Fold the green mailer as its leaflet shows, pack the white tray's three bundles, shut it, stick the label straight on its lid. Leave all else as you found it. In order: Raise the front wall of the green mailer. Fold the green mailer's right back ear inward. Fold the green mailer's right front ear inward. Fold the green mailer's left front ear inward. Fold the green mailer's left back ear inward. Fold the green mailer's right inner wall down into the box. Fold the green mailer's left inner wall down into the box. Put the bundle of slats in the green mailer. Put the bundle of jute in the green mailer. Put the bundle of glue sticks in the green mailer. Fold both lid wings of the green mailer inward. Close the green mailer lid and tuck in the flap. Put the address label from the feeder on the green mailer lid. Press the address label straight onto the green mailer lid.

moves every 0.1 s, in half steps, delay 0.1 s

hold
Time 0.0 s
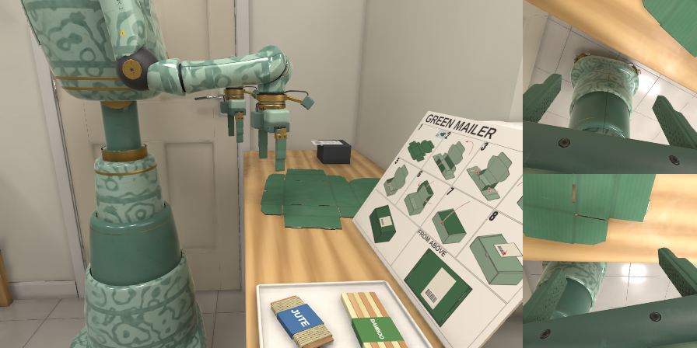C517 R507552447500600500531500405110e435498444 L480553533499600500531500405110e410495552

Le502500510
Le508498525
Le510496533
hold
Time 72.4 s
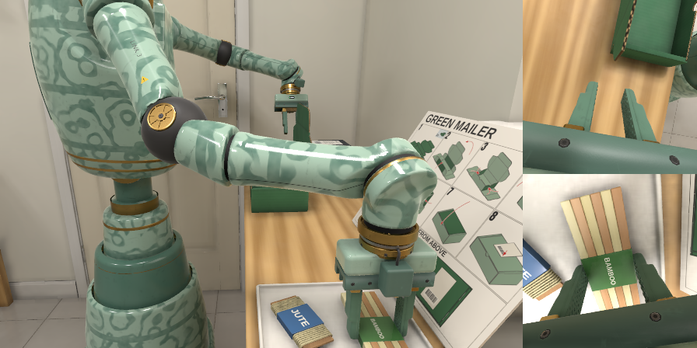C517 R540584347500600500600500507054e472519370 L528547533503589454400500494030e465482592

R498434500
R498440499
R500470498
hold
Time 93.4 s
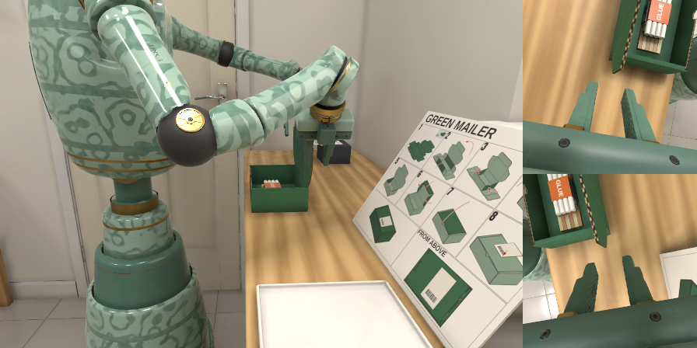C517 R532551442497589545600502504031e476523380 L529550523502589455400498493030e470484586

R494508532 L500506465
R497500513
hold
hold
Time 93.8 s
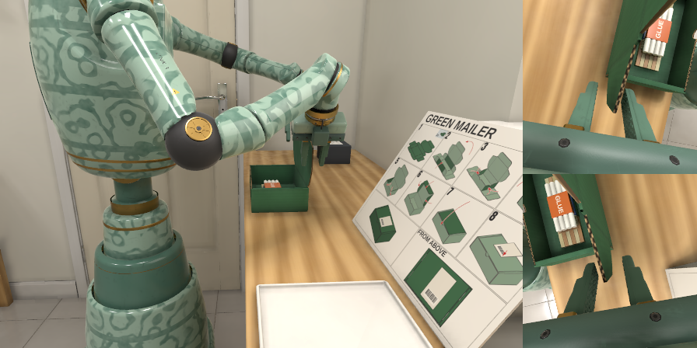C517 R532551447498589545600501502031e476525383 L529551519502589455400498491030e471484585

R498500500500500500469 L500500500500500500470
R498500500
hold
hold
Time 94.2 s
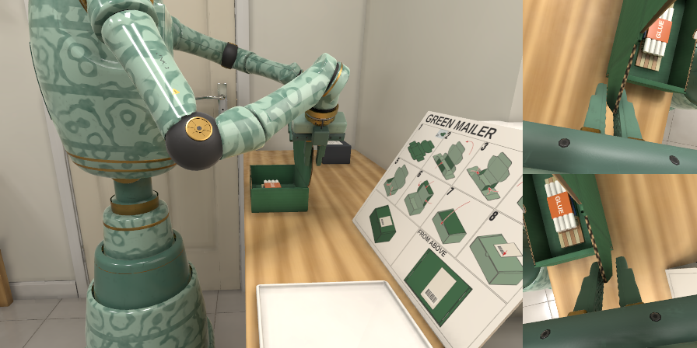C517 R532552447498589545600501502003e476525383 L530551519503589455400498491002e471484585

R500500498500502500500 L498500500500498500500
R496500499502512500500 L496498499500488500500
R492500500501524498500 L489498497500476500500
R484500502501544498500 L482500494500456498500
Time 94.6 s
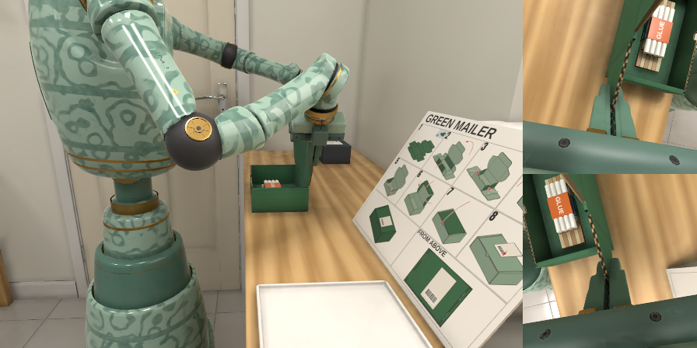C517 R531552447500589545600501497003e474526382 L529551519506589455401499485002e470484586

R479500505501560498500e450524496 L477500491500440498500
R475500508502568500500e448530507 L476498487500430500500
R476500512500570500500e455528517 L478498485500430502500
R479500515500570500500e462528528 L481498482500430502500
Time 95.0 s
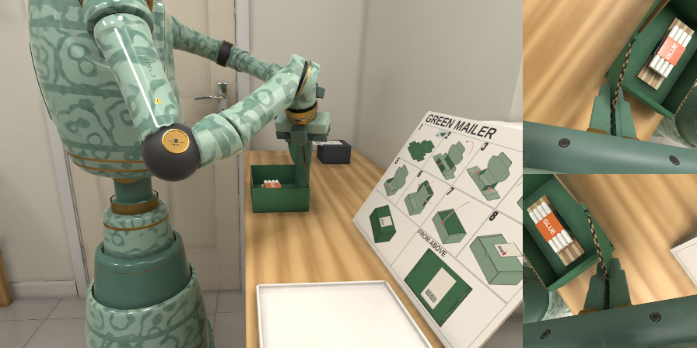C517 R527552448520589540589500455003e464531383 L525551517526589463417501444002e466482591

R480500517500570500500e465530542 L483498480500430502500
R482500519500570500500e469532557 L484500477500430500500
R484500520500570500500 L488500476498430500500
R487502522501570496500 L492500475497432497500
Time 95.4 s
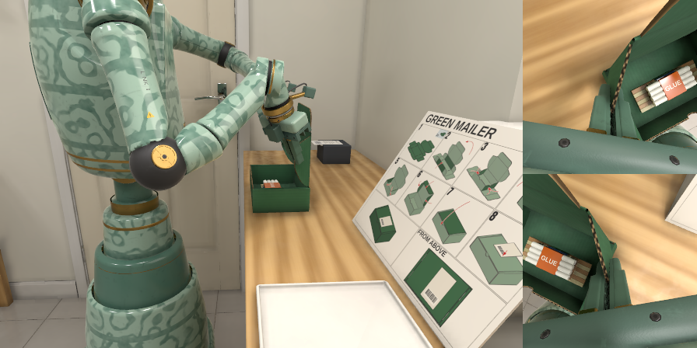C517 R523552452539589522549500413003e457538394 L521551513542589483463500407002e470485586

R487504524504570491500 L492502475498432492500
R485508522505564486500 L487506474497436486500
R482512517507554478500 L484510477497446478500e520544448
R473522509508532459500e467496442 L476520485498468457500e495558464
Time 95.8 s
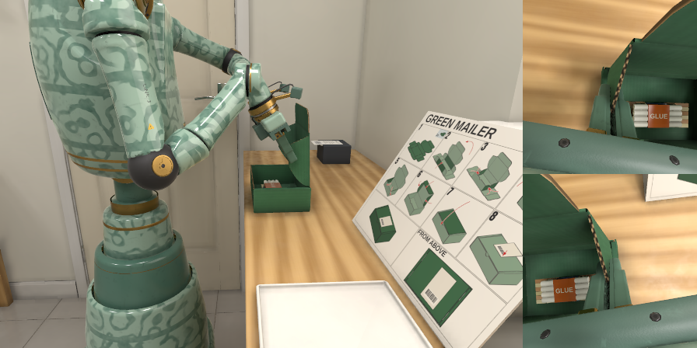C517 R520552456553585504508499400003e448542407 L519552509553585502504500400002e475493575

R467534500506512441500e476480384 L467530492502488440500e470578481
R464542495506500431500e479472384 L464536495504498431500e454588480
R466546496503498429500e481476422 L468540496503500429500e442596475
R475550498503500429500e485488463 L475544498503500429500e427600471
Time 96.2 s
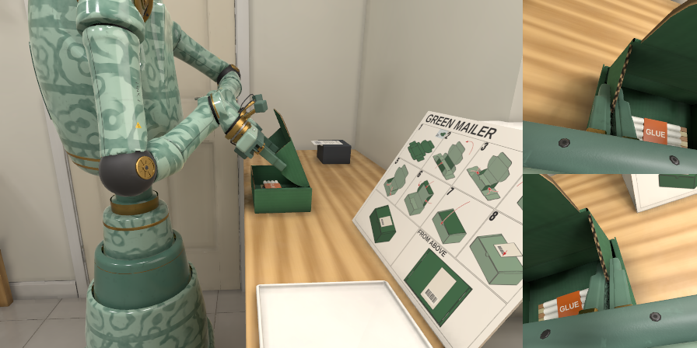C517 R514559456584554501499504400003e443538386 L513559507583555509512497401002e467511571

R479548499503500435500e486500495 L479542497504500433500e422594468
R485532499502498458500 L483528498504500456500e445558477
L489510499
hold
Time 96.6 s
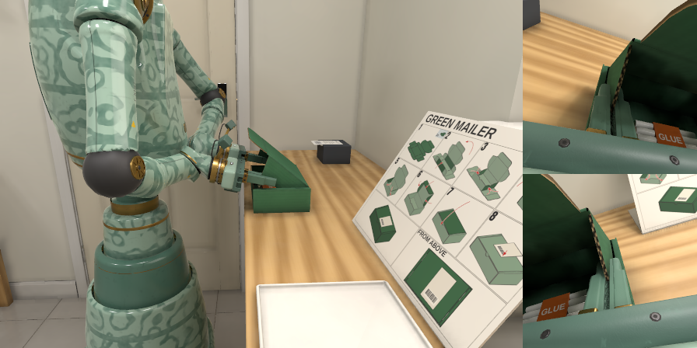C517 R510566456598518503502505400003e442537386 L510566507598520510511495401002e456524566

R500504500
L495498497500502498514
R500508500 L476492496
R500512500 L454488499500504500500e464514519
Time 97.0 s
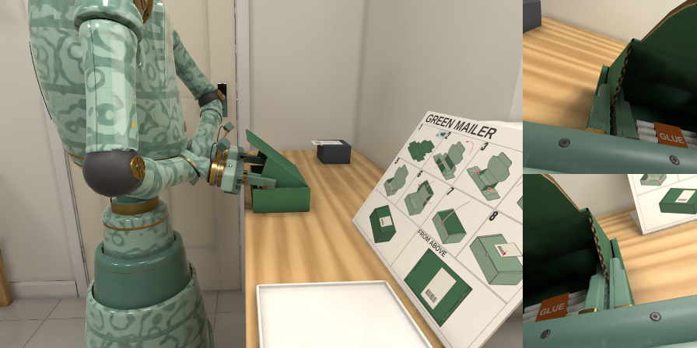C517 R511567456598519503502505400003e442537386 L509566507598519510511495401016e454524566

R500512500 L433484512500518500500e455498552
L425478529500534500500e455468585
L447470546507546502500e473428608
L479464555520552507500e487394614
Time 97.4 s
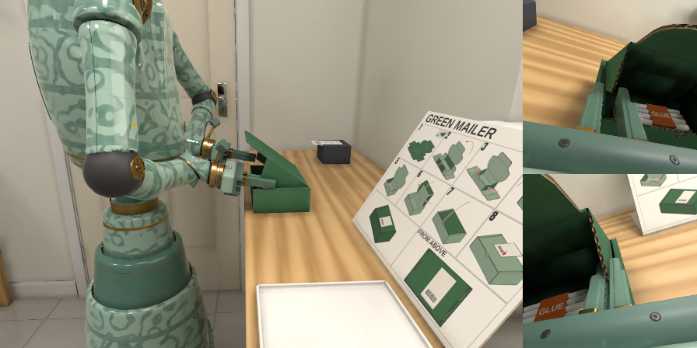C517 R510567456599517503502506400003e442538386 L495562510598520493494495400016e446518582

L499452539536558514500e492372609
L506440517549566517500e486364592
L511434495556570519500e487366571
L514432482558570519500e503376545
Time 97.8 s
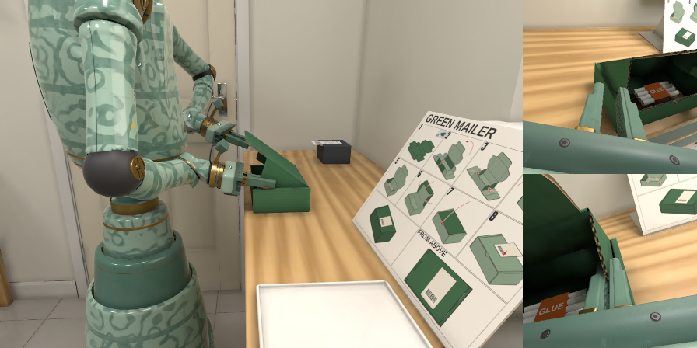C517 R510567456599517503502506400003e442538386 L494551517584537462452519414016e444491601

L519430469554570518500e535378518
L521432460550568519500e571368489
L523452437546560518500e613382447
L521480410541552515500e639402404
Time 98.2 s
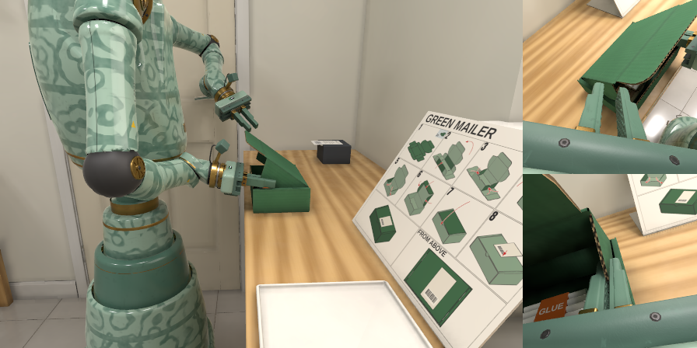C517 R510567456599517503502505400003e442538386 L499537507551567447414536463016e458466599

L519498392536542512500e643414370
L516504391532534511500e622420350
L506516406520522507500e584460374
L492524428e550510418
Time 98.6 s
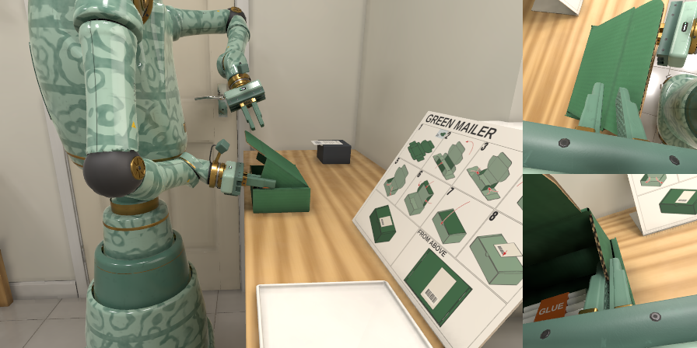C517 R510567456599517503502505400003e442538386 L502538485533582452406534494016e483452571

L482534459501502496500
L478542485500500490500
L484550496500500482500
R500508500 L495554497500500473500
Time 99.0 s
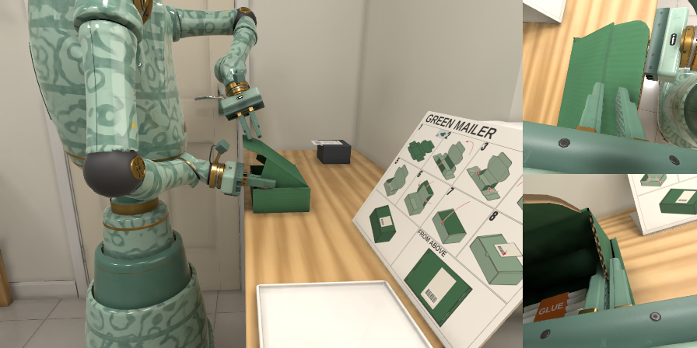C517 R510567456599516503502505400003e442538386 L498544480537580453408539495015e486465566

L506546499501500469500
R500506500 L512536499499500471500
R500500500 L504512499499500496500
R498494500 L494492499498498527500e509452496
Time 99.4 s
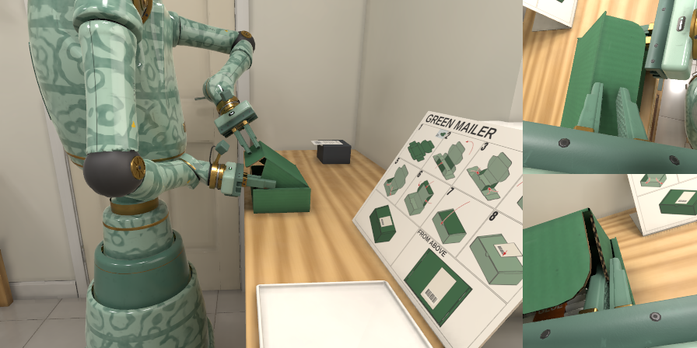C517 R511567456599516503502505400003e442538386 L499551480552571453418557495018e485478568

R498492500 L490488500499498531500
hold
L496500501499500504500
R500496500
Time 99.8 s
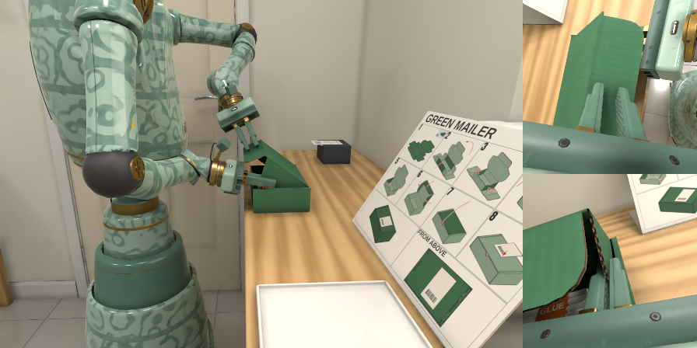C517 R510567456598519502501505400003e441538386 L497549479541578453410544495016e486470567

hold
R498498500500500500514 L500502502500500500526
R482494500 L504498501
R458492498500498500500 L511490501499500502500
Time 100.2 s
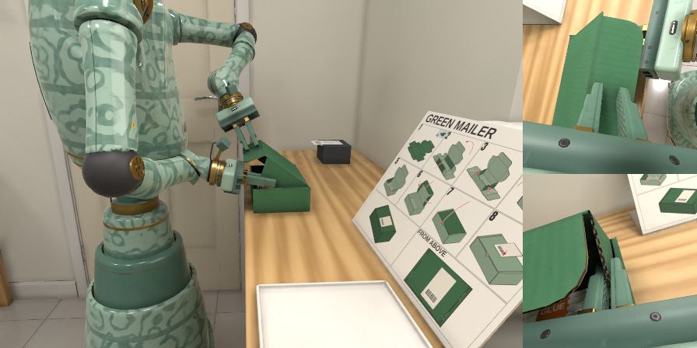C517 R510566456598519502501505400017e440538386 L498549479541578453410544495041e486470567

R436486481500484500500 L517486502
R426482459500468502500 L517486502500500502500
R456478437499466515500e527422376 L513490501
R498476426500472533500
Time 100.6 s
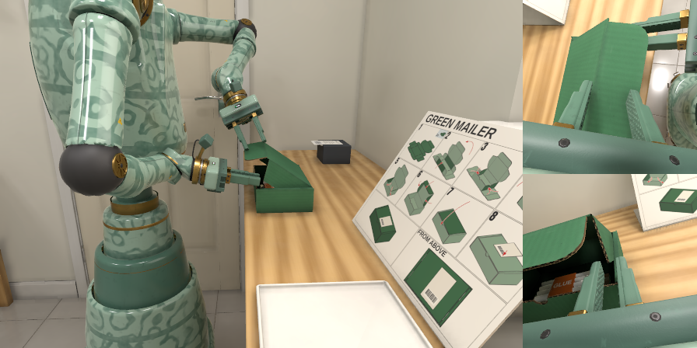C517 R497563450596521517516506401017e439528368 L500546480539579453409542495042e486465567

R530474439499484548500e545410406
R544472460497492556500e543430440
R548474478496496561500e557446465 L500500502
R561482495498498560500e578464491
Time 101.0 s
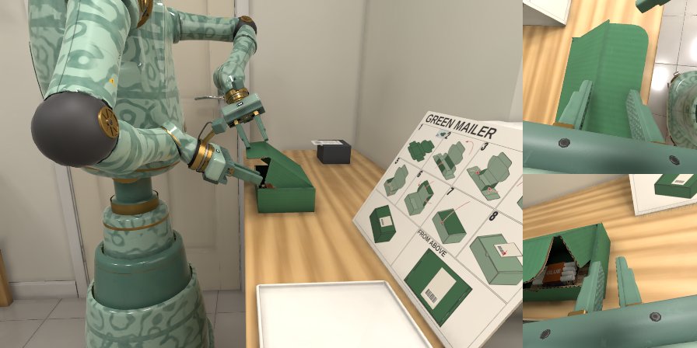C517 R505557438577558527523514404017e450512354 L501546480539579453409542495042e486465567

R572490507498498558500
R578494514496498559500
R582492515496500561500
R582492523497500563500
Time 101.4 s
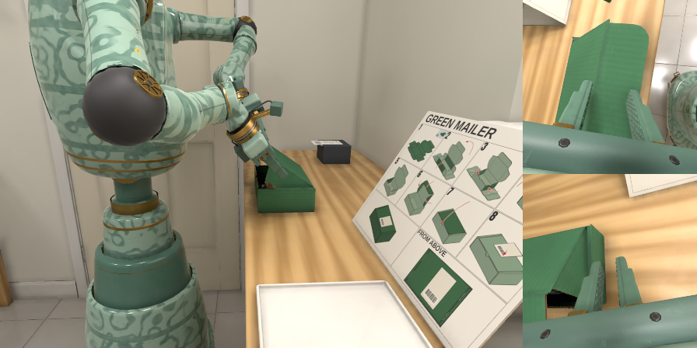C517 R519556440551582526517520404017e470509358 L501546480539579453409542495042e486465567

R572508550499498556500
R563526579499498548500
R558538593498498544500
R554542594497498540500
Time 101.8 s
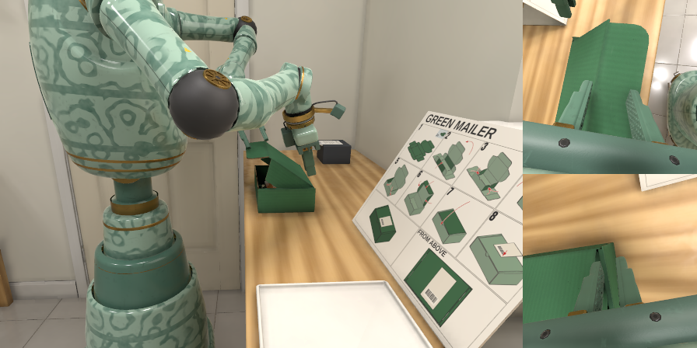C517 R536560455512596526509525404017e490512380 L501546480539579453409542495042e486465567

R536552594498500527500
R514562598499500515500
R497570597
R492568591500502500500
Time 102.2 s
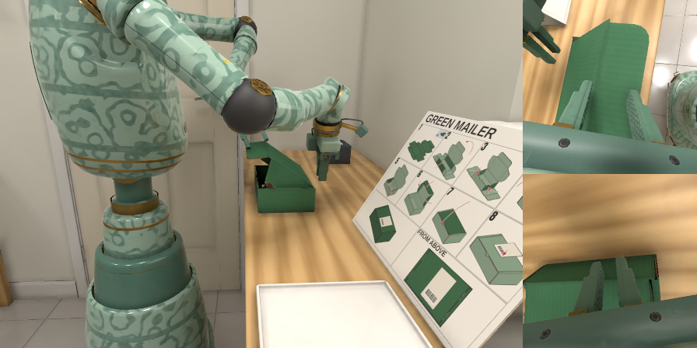C517 R541570473498597525507526404017e497515405 L501546480539579453409542495042e486465567

R491546556
R495518520
hold
hold
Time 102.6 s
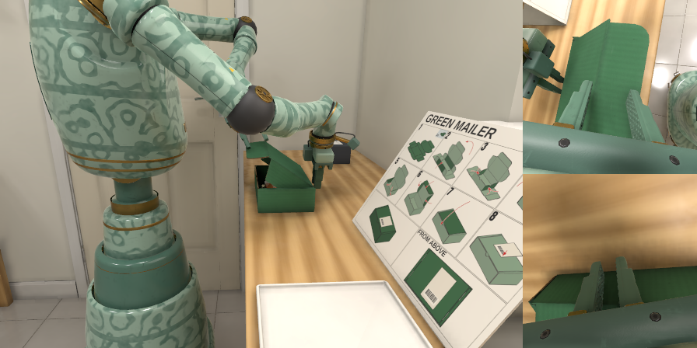C517 R541578483498597525506525403017e496516412 L501546480539579453409542495042e486465567

hold
hold
R485500499500498500540 L514498499499498496500
R475498498500496500540 L528498497500496492500
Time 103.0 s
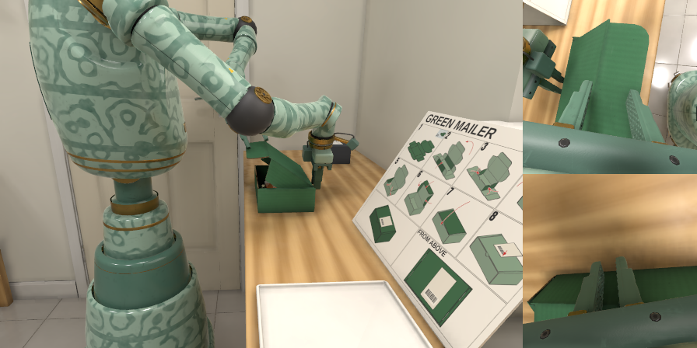C517 R539578483498597525506525403031e496517412 L502546480540578453410543494042e486465567

R479500497500496500530 L524510498502496485500
R487500499 L514520499502498477500
L510528500502500473500
R492502502 L511530501502500473500e493562496
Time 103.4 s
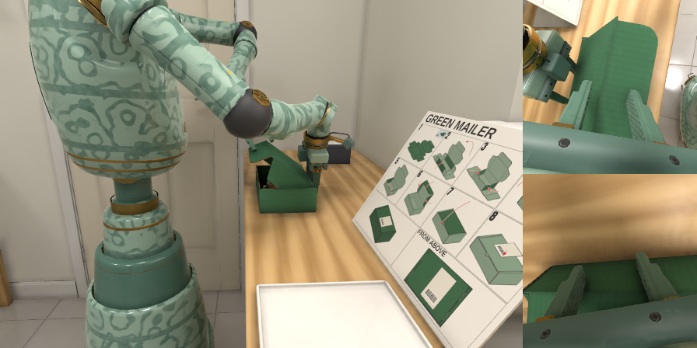C517 R537578482498597525508525404061e495518410 L505548479550574454415553494042e486474567

R492502502 L513530501502498473500e493558496
L519530502502498473500
L521528501501500479500
L519526502502500485500
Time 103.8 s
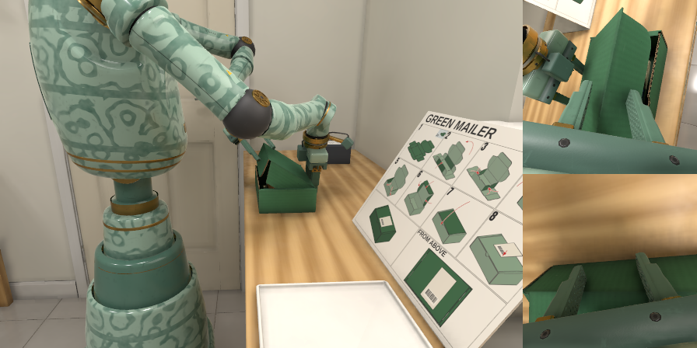C517 R537577482498597525508525404061e495518410 L508555479563563455427568494042e484484566

L506528501
R494502501 L494530499e486536501
L487532499500500500500e479542507
L485532499499500502500e483536504
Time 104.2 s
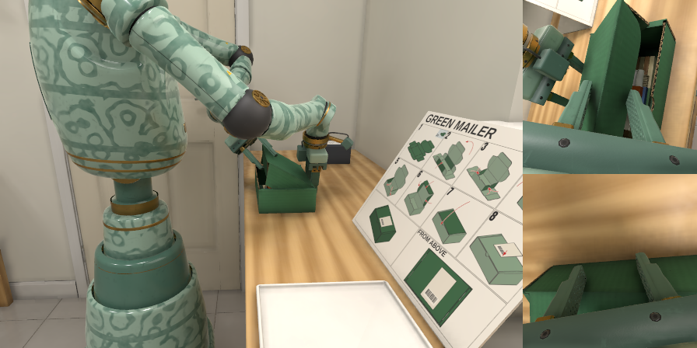C517 R537578482498597525508525404061e495518410 L508561479565562455429570495044e481491566

L492522500e490522502
L498510500
hold
hold
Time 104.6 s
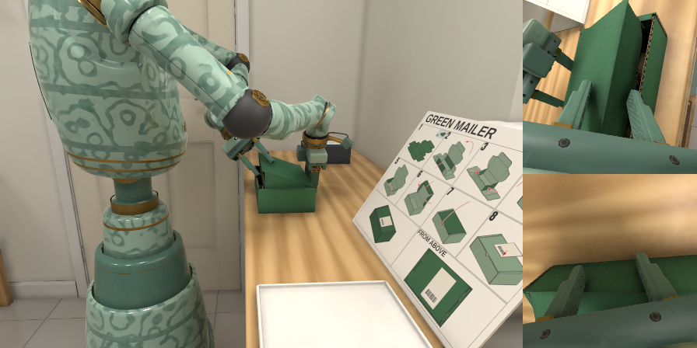C517 R536578482498597525508525404061e495518410 L507564479564562455429570494044e480494566

R500502500 L496504501499500529506
R502502501 L490506500497500556500
L485506499497500556500
L484514500498500542500
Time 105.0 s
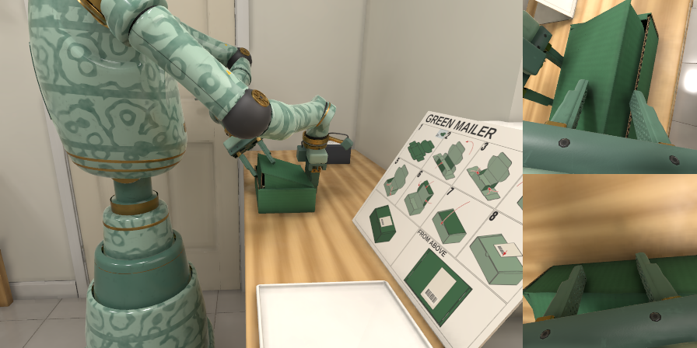C517 R537578482498597525508525404061e495518410 L506564479548575454414551493050e484484566

L485526499e509488487
L492534500499500504500e498520492
L494534499499500496500e491536496
L496528499501500496500
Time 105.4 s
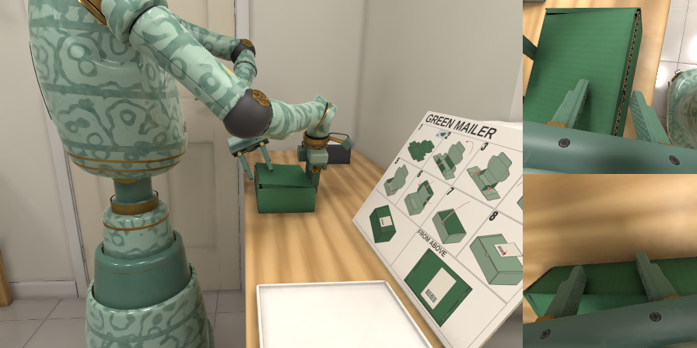C517 R537578482498597525508525404061e495518410 L504571479539579453409541493050e484486564

L496518501
hold
L498510500500498502500
hold
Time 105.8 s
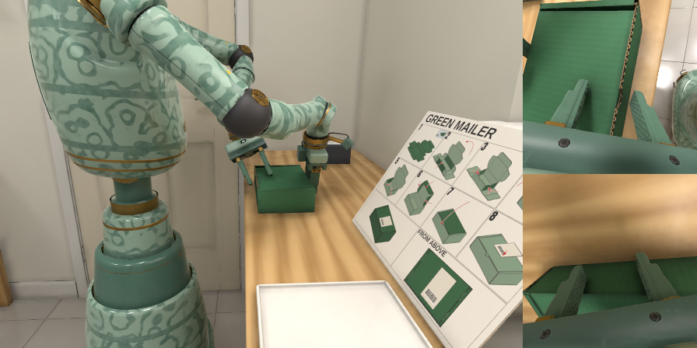C517 R537578482498597525508525404061e495518410 L503572479541578453410543493051e483488564

hold
R511446501500500500480 L492468527501500504484
R519398502 L490434560503498503500
R503406497500500502500 L510434592504496501500e472428579
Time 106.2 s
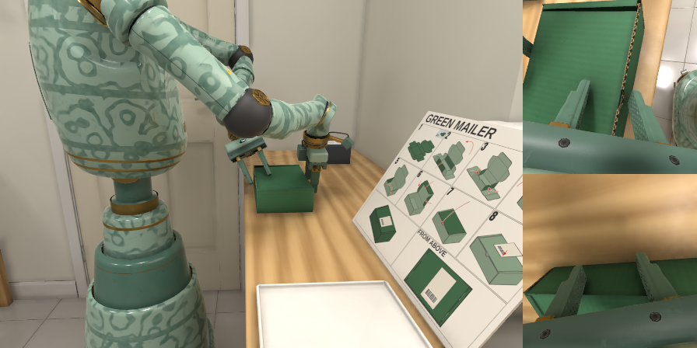C517 R538571482498597526508526404042e498514409 L503567483541578454410543493035e482482570

R477446491499498506500 L532462612508492500500e453450586
R466468488498498509500 L546476620510492500500e441464585
R464474488499498511500 L549480624512492499500e437466577
R462476489499498511500 L550480626512492497500e433474570
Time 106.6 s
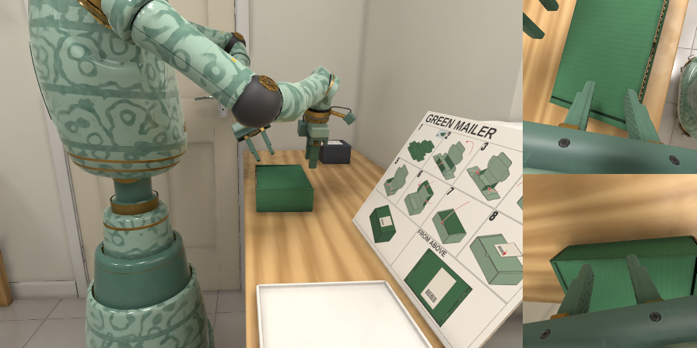C517 R534559481494597525508526404041e500511405 L510559507544581461411544491035e471473588

R462474487499498511500 L548478626511490495500e431480562
R462474487498496509500 L547480624513490495500e436484551
R462474487500496508500 L549482624513492493500e440488542
R462474487500498510500 L547490624512492491500e445494534
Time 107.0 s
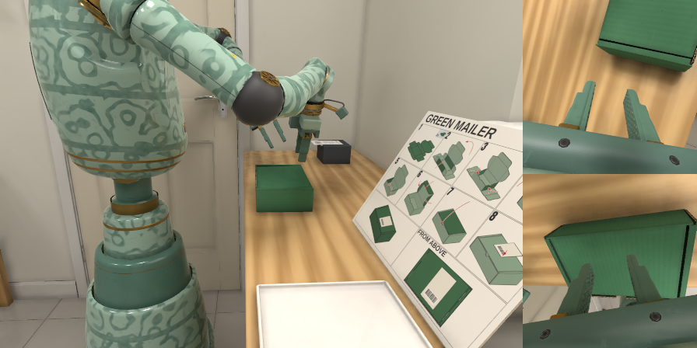C517 R526554478488596524508525404041e500510400 L520555533549582471413547489035e457470600

R464476488499498511500 L548498626514492490500e455500526
R471480491498498509500 L548502628514492488500
R480486493 L548502628515492484500
R488492495 L548500628515492478500
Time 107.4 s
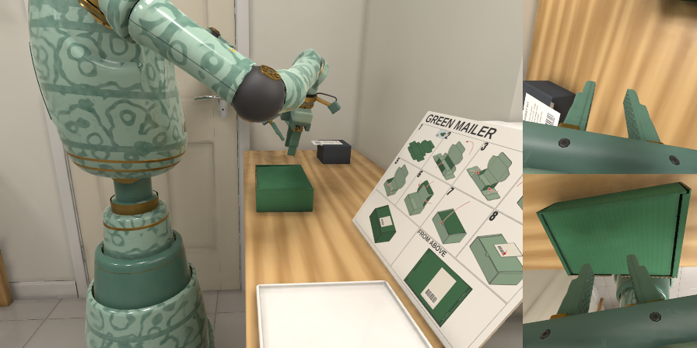C517 R520550476482595524508526404041e501508397 L530554560556580481417555488035e449469604

L547500624515492469500
L545500615513492462500
L540500603512494458500
L526500582510494465500
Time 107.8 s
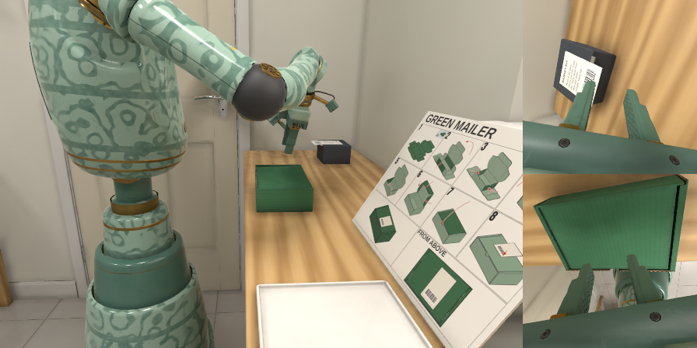C517 R519549476481595524508526404041e501507397 L541554586574567492433574491035e441479606

L511500545
L502498510502498493500
hold
hold
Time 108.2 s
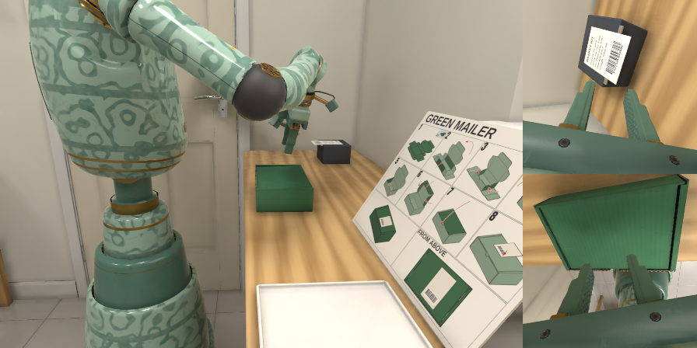C517 R519549476481595524508526404041e501507397 L543554594582558496442581492035e438484606

L500498500
L504508493497510495500
L514526480488528484500
L519542470482542478500
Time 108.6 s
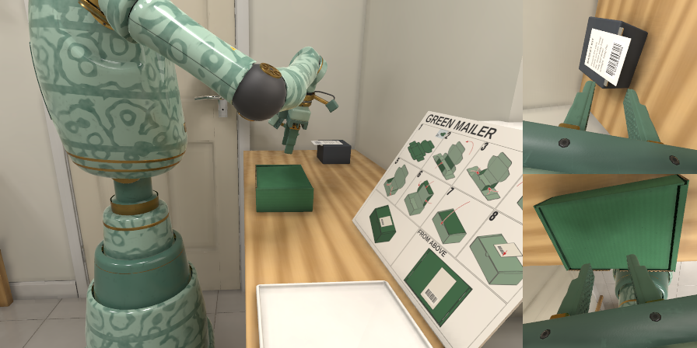C517 R519549476481595524508526404041e501507397 L544555593583555490444583494035e438489605

L518546473482544478500
L521536478487534483500
L532518488493518489500
L540506496
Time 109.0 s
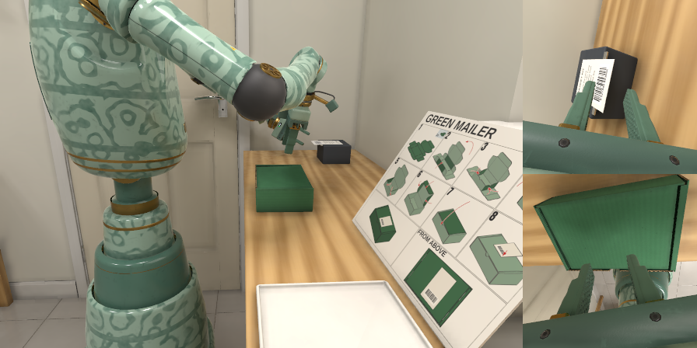C517 R519549476481595524508525404041e501507397 L550564588583540461456590498035e446502596

L542504502
L533504502
L519500502
hold
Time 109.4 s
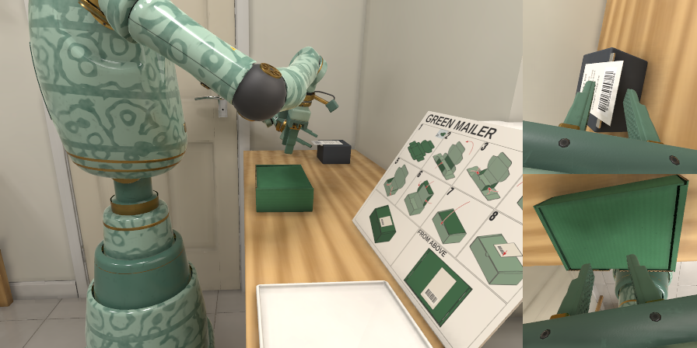C517 R519549476481595524508525404041e501507397 L557565588583540461456590498035e454503590

hold
hold
hold
L500500498500500500465
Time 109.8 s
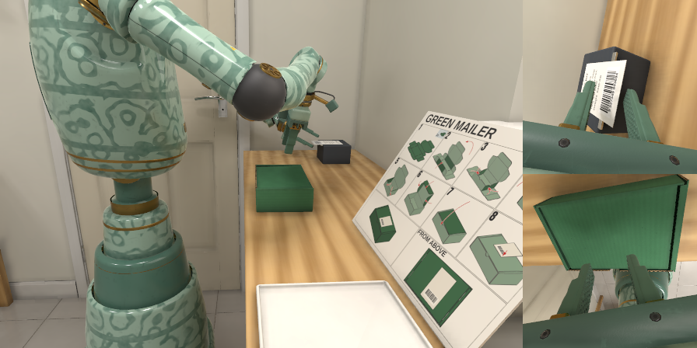C517 R519549476481595524508525404041e501507397 L557565588583540461456590498035e454503590

hold
hold
L498502500
L496508499500500500500
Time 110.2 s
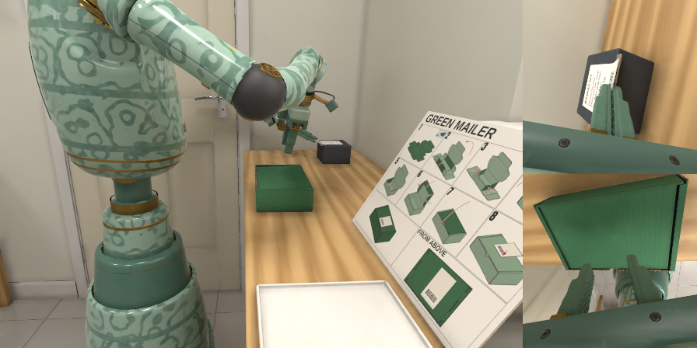C517 R519549476481595524508526404041e501507397 L557563588584538461458591498001e454503590

L494504499501500496500
L491492498502500483500
L485474498502500465500
L478458493502502450500
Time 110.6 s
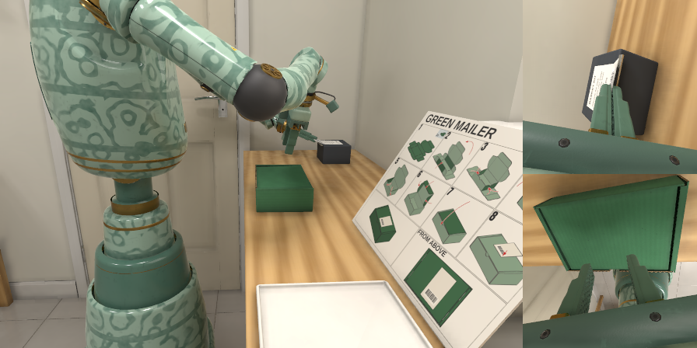C517 R519549476481595524508526404041e501508397 L556561588588526461471596499000e450508590

L473454490503500446500
L466464469502498456500
L451478434501498477500
L437484404500500492500
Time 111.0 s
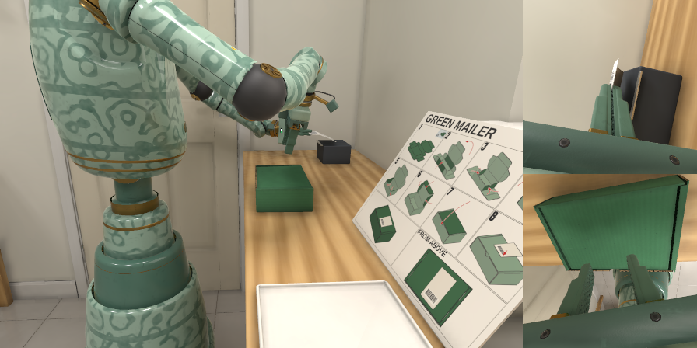C517 R519549476481595524508526404041e501507397 L549555581593501462499600501000e438515589

L429484386
L425486379e409526492
L426488376e416534476
L426490376e419544456
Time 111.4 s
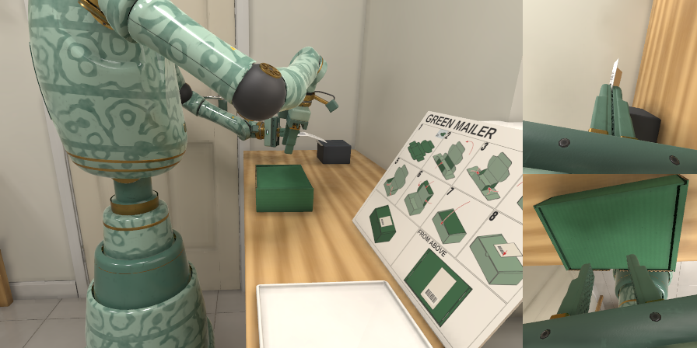C517 R519549476481595524508526404041e501507397 L534553556592501462499600501000e418521588

L427496378e423548439
L429502378499500496500e428548425
L430506377
L430508377
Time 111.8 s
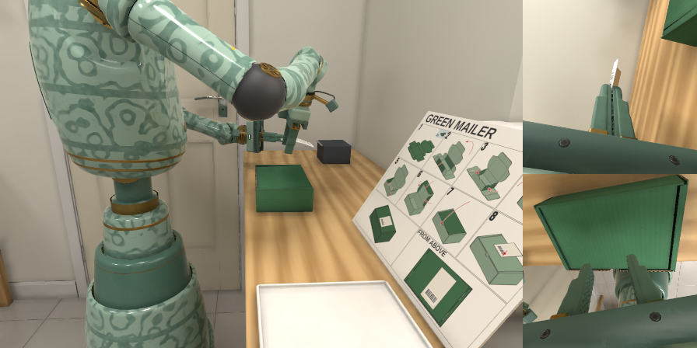C517 R519549476481595524508526404041e501507397 L516554527592500462500600501000e402531573

L430508377
L438508375
L465510368
L493512362
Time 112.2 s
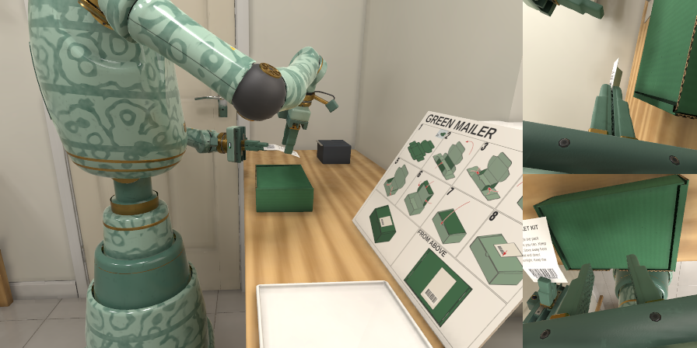C517 R519549476481595524508525404041e501507397 L506556499592500461500600501000e390537551

L506514358
L508512372
L504506423500500500500
L500502473
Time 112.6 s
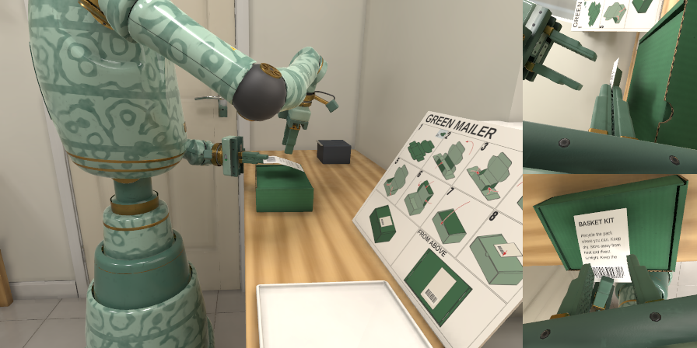C517 R519549476481595524508526404041e501507397 L507558477592500462500600501000e392540529

hold
L499500502
hold
hold
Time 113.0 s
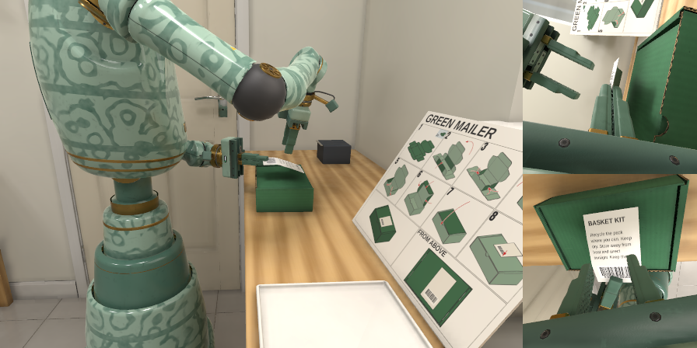C517 R519549476481595524508526404041e501507397 L506559478592500461500600501000e392540529

R509516504490502492500 L499510502499500504500
R525542508472506480500 L497524503499502513500
R531558509465508474500 L494532501499504515500
R529562507470508477500 L496532501499504513500
